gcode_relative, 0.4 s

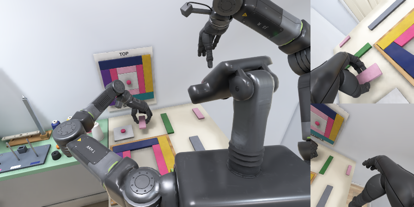R 437 -5 413, 0 0 -100, 100 0 0, 96, tips 15 -12 123, 21 106 124, 4 106 125, -13 107 122, -28 104 102. L 558 261 60, 0 0 -100, -6 100 0, 30, tips 15 -24 124, 23 -69 125, 6 -69 125, -10 -40 60, -21 -40 54. Base. Camera -176 178 640, 84 1 -55, -3 -100 -7

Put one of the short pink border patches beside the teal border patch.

T2 G91 G1 X-48.5 Y-3.1 Z0.7 A0.1 B-0.7 C-16.0 S15.0
T2 M100 (ring) 0.2 -0.4 -1.0
T2 M100 (little) -0.3 -0.7 -1.2
